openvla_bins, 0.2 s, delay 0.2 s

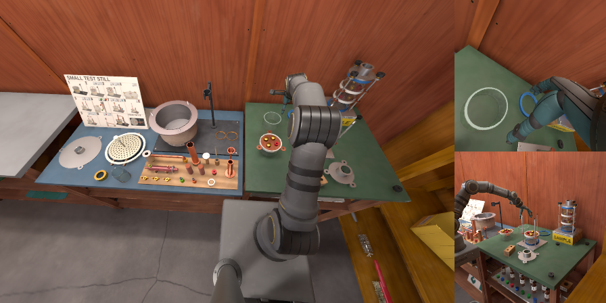R 292 -230 764, 4 55 83, 43 -76 48, 81, tips 13 -11 103, 17 87 105, 3 88 105. Base. Camera 667, 0 -54 -84

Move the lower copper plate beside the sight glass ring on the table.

148 134 110 126 117 101 252 128 123 126 128 129 127 128 128 128 128 128 128
